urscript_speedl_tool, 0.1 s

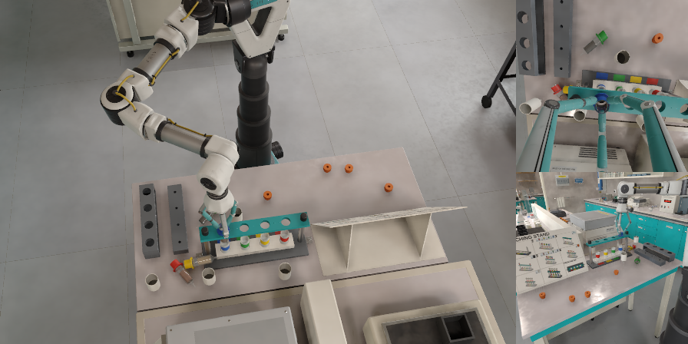R -96 1440 762, 3 100 -1, 97 -3 -24, 22, tips 0 -18 199, 15 8 199, -15 9 199. Base. Camera 1624, 1 83 56, 100 -1 0

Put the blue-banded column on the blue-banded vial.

speedl(in_tool([0.000, 0.000, 0.000, 0.00, 0.00, 0.00]), a=5)
rq_move(244)
set_thumb([0.000, 0.000, 0.000])
set_index([0.000, 0.000, 0.000])
set_middle([0.000, 0.000, 0.000])
set_base([0.000, 0.000, 0.00])
